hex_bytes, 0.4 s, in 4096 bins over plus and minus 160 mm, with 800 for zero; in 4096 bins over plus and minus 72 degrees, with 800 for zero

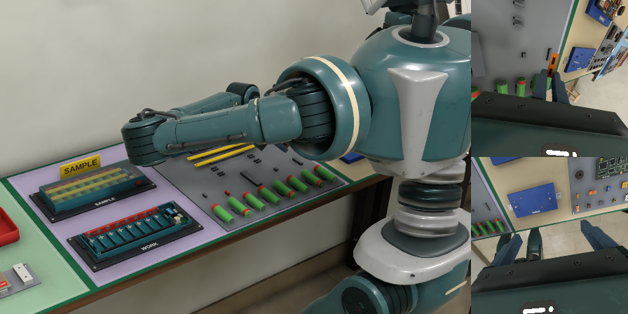R 434 693 1646, 0 100 0, 80 0 60, 110. L 158 856 1489, 53 75 39, 61 -66 45, 11. Base. Camera 934, 2 52 86, 100 -5 0

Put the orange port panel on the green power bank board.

8008008008008008000008098137E97B77FE800FFF800800800
